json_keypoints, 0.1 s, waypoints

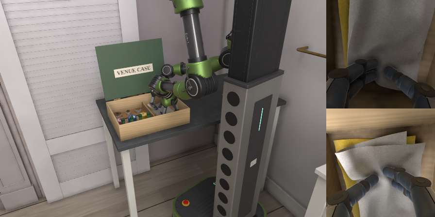R 434 111 28, 6 -2 -100, -22 -98 0, 13, tips 0 -12 146, 12 12 148, -12 25 146. L 284 140 28, 5 -1 -100, -21 -98 0, 8, tips 0 13 145, 12 -12 146, -12 -12 146. Base. Camera -668 861 715, 72 -51 -46, -60 -80 -4
{"right": {"points": [427.6, 113.2, 147.5, 438.0, 127.5, 27.6, 430.9, 95.0, 27.7], "thumb": [0.0, -11.9, 145.9], "index": [11.5, 11.9, 147.9], "middle": [-11.5, 24.9, 146.2]}, "left": {"points": [277.5, 141.3, 148.0, 280.6, 126.4, 28.1, 286.6, 154.1, 28.2], "thumb": [0.0, 13.3, 144.9], "index": [11.5, -11.8, 146.4], "middle": [-11.5, -12.2, 146.0]}, "base": [0.0, 0.0, 0.000]}

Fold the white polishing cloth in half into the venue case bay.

{"right": {"points": [427.2, 112.7, 144.6, 436.7, 123.8, 24.8, 431.1, 97.9, 24.9], "thumb": [0.0, -5.9, 145.9], "index": [11.5, 9.9, 146.9], "middle": [-11.5, 25.4, 146.7]}, "left": {"points": [276.5, 140.1, 146.5, 280.0, 126.3, 26.5, 286.0, 153.9, 26.8], "thumb": [0.0, 12.5, 144.8], "index": [11.5, -10.4, 145.3], "middle": [-11.5, -11.3, 145.4]}, "base": [0.0, 0.0, -0.001]}
